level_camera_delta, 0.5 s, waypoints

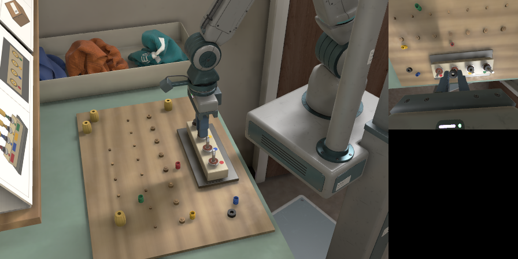R 20 736 908, 1 100 0, -26 0 97, 19. Base. Camera 867, 0 63 78, 100 0 0

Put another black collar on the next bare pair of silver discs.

R516512509500500499493 B500500500
